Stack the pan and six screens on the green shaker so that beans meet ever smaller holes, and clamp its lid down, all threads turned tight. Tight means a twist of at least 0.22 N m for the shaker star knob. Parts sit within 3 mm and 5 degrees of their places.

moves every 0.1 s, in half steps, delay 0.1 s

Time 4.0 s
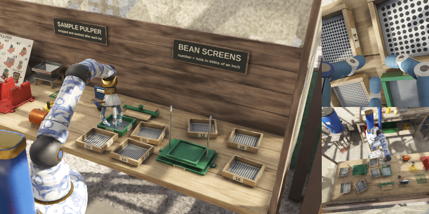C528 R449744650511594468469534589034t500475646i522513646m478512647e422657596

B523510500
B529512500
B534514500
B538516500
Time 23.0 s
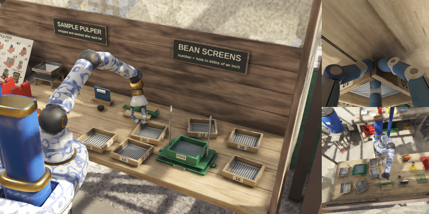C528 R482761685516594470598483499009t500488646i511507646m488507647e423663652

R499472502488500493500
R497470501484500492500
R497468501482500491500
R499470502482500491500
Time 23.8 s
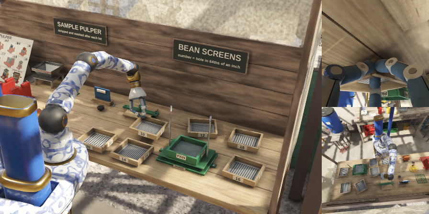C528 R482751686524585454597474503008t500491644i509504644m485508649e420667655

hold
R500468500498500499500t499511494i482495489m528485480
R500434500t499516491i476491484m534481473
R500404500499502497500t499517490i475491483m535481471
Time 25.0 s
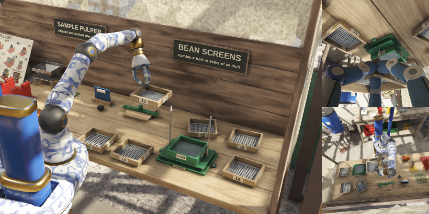C528 R487703681525584452596472499007t500493644i508505644m484509649e422653647

R575452429497504497500t498514492i474492483m537481468
R580476425t498514492
R582488421497502497500t498513492i474493483
R582496419497502497500t498513492
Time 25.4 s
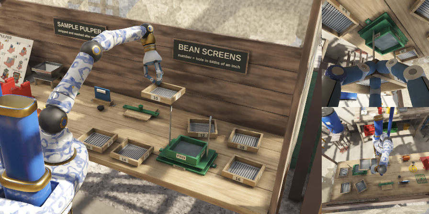C528 R505694664525583450595470497007t500492644i508505644m485509649e430648639

R584498420497502497500t498513493m537481467
R584500420499502497500t498512493i475493484
R581502423499502497500t498512493i475494484
R571518434499502497500t498512493
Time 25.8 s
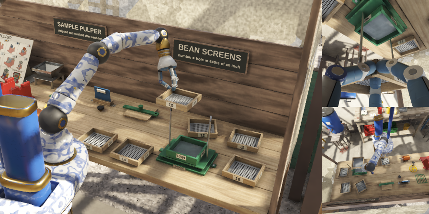C528 R522694647524583449595469495007t500492644i508505644m485509648e439648634

R554538449497502497500t498512493m538481466
R531570473t498511494
R512596490499500497500t498511494
R500610500t498511494i475495485
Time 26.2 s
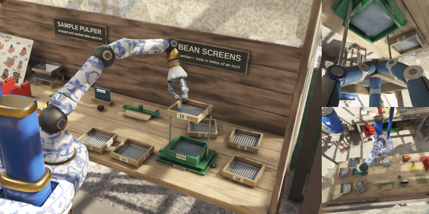C528 R530705640525582448595468495007t500492644i508505644m485509648e443651633

R497612501t498511495
R497610501t498510494
R500606500t498510494
R499584502t498510494i475496485
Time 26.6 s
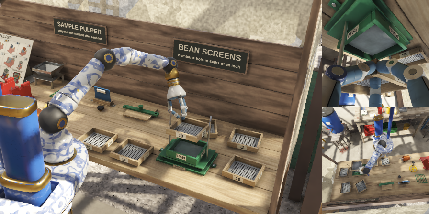C528 R530731640525582449595468495007t500492644i508505645m485508648e444657638

R498560499t498510495
R498530499t497510495
Rt497510495
R499500502t498510495i475497486
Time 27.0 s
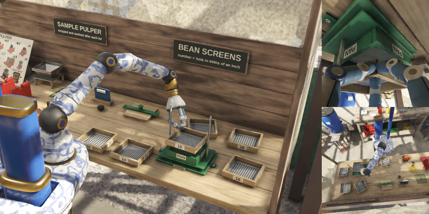C528 R530739640525582449595468495007t500492644i508505645m485508648e445661639

Rt498510495
Rt498510495
R500502500504496501500t497510495
R501506503509492503500t497510495
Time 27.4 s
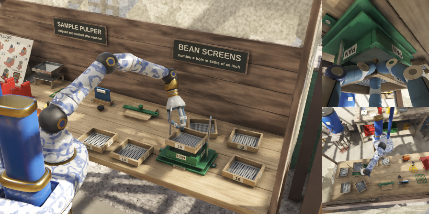C528 R530740640525582449595468495007t500492644i508506645m485508648e445661639

R501506503511490504500t497510495
R501506503509490503500t497510495
R501508503506494500500t497510495
R502508501t497510495
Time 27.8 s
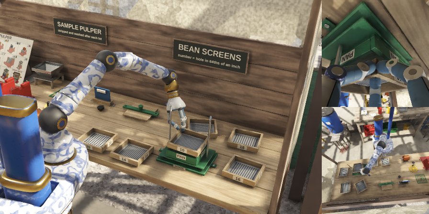C528 R530742641526587458596471499007t500492644i508506645m485508648e445657636

R501504498500500500500t497510495
R502502494t497510495
R501500492t497510495
R500502494498500499500t497510495
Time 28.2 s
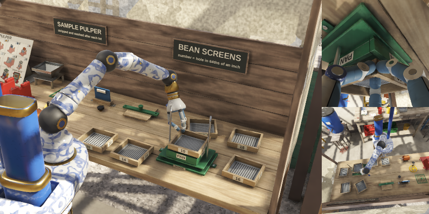C528 R531743640526587458596471499007t500492645i508506645m485508648e445657636

R501508498494500498500t497510495
R499512502491500497500t497510495
R498512506491500497500t497510495
R495510507492500497500t497510495
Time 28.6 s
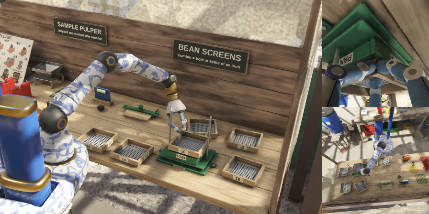C528 R531745640527585454595469500007t500492645i508506645m485508648e445660638

R498506506t497510495
R499504504500500500500t498508496i483493490m531485477
Rt499503499i493499497m512494494
Rt500499500i501500500m500501500
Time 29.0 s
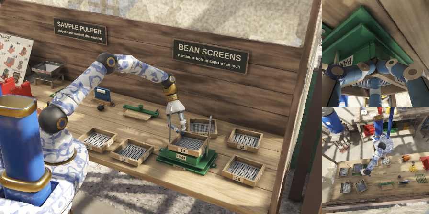C528 R530746641528584454595469501007t500492645i508505645m485508648e445661639

Rt500499500i501501500m499501500
Rt500498500i502501500
Rt500497500i502501500m499500499
Rt500493500i505503500m497502498
Rt500487501i512507501m493504498
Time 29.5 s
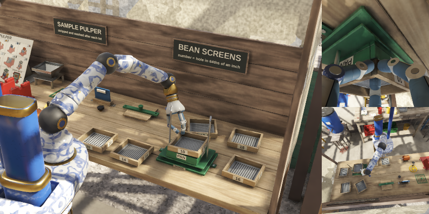C528 R530746641528584454595469501015t500488645i511507645m481510648e445661639

Rt500488501i511506501m494504498
Rt500492501i508504501m497502499
Ri503501501m501500500
hold
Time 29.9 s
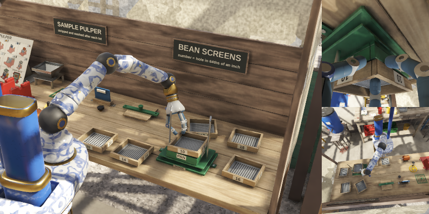C528 R530746641528584454595469501034t500476646i522513647m477513647e445661639

Rt500499500
R501496498
R501494496
hold
hold
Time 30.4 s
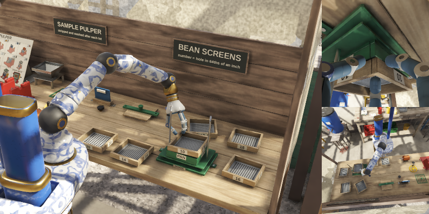C528 R530745640528584454595469501034t500475646i522513647m478513647e445661639

hold
R501502498498504499500
R503506499496510499500
R504510499496512499500
R505510498497512497500
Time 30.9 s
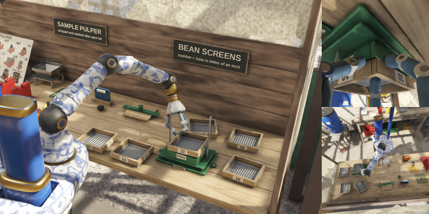C528 R531747640526583451595468496034t500475646i522513647m478513647e446664640

R506508496497512497500
R503508497496510499500
R503506499498506499500
hold
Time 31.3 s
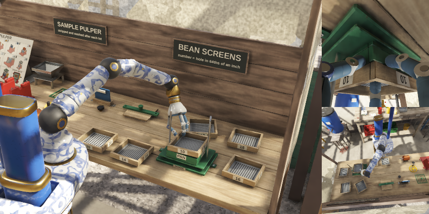C528 R532748640523582447594467490034t500475646i522513647m478513647e448668640

hold
Rt500502501i498498500m502499500
Rt500504501i496497500m504497500
Rt500504500m504497500
Rt500504498i495497498m505497498
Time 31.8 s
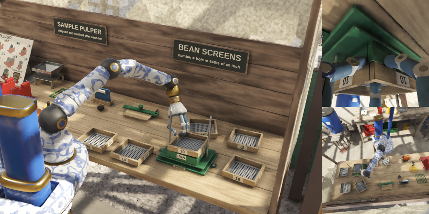C528 R532748640524582447594467490029t500477647i520511647m480511647e448668640

Rt500509495i488494494m512494494
Rt500516492i481489488m519489488
Rt500511495i487493493m512493493
Rt500509497m511496495
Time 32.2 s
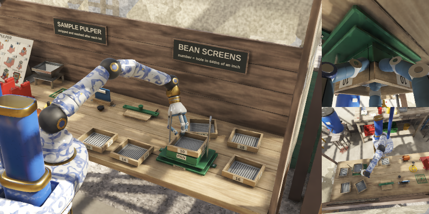C528 R531748640523582447594467490013t500483644i512506643m487506643e448668640

Ri488494494m512496494
R501492498t500509496m513495493
R501484498t500510495i486493492m514494492
R500478500499502502500i485492491m515494491
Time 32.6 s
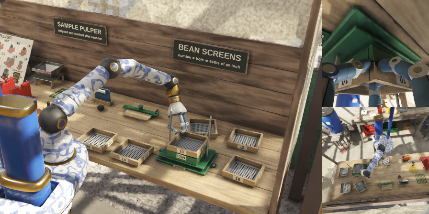C528 R531747640523582448594467490013t500484644i512507644m487506644e448667640

R497474503501502504500t500511495i484492490m517493490
R494472504502500505500i483491489m518492489
R495472502502500505500t500511495i482490489m519492488
R497482501t500512495i481490488m521491487
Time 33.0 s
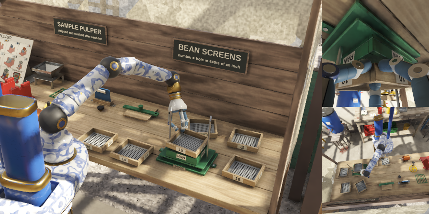C528 R531742640521583449595470489013t500485643i512507644m487507644e448664638

R500494500499502502500t500512494i481489487m522490486
Rt500513494i480488486m523490485
R500498500t500513493i479488485m524489484
R500498500498498499500t500514492i478488484m525489482
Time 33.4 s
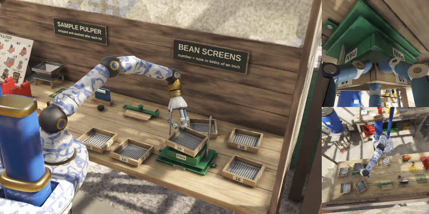C528 R530741640519584449595471488012t500486644i511507644m487507644e449665638

R499504502491498501500i477487483m525488481
R499510502482496502500
R499516502480496503500
R499516502480496501500t500514492i477487482m526489480
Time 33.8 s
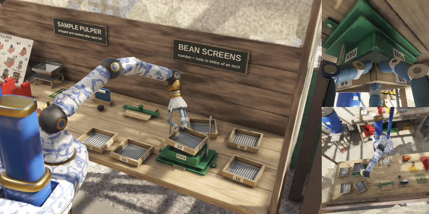C528 R530742641519580443596472492012t500486643i511507644m487507644e450670640

R499512502487498502500
R499510502
R501506496498500499500
R501504492
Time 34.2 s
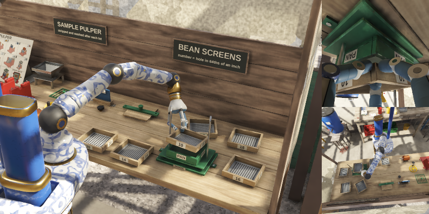C528 R530745641519576438596472495012t500486643i511507644m488507644e450674641

R501500492
R502500494498500499500
R501508496494500498500
R500514500491500497500t500513493i476488482m526489481
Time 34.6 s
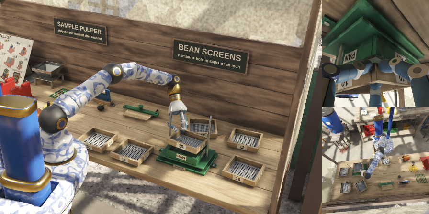C528 R531746639519576438596472495011t500486643i511507644m488507644e450675641

R498512506491500497500
R497510508492500497500
R495508507
R497510508500500500500t500509496i481490487m521491486
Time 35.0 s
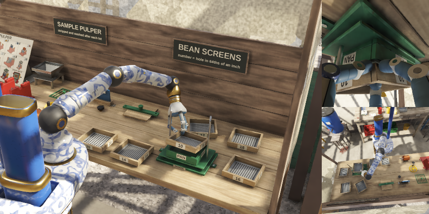C528 R531748640521572434595470497011t500487643i511508644m488508644e450678643

R499508504t500503499i494496497m508497496
R500504500t500499500i502499501m501501500
Rt500499500i503500502m501501500
Rt500498500i504500501m501501499
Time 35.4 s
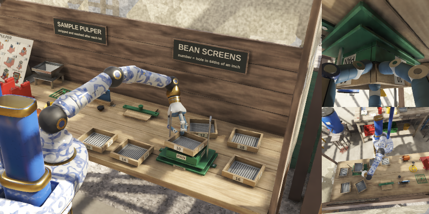C528 R530748640521572434595470497014t500486643i509509643m484508646e450678643

Rt500498500i505501502m501501499
Rt500493501i511503502m497504499
Rt500488502i516505504m494506500
Rt500490503i520506505m492507501
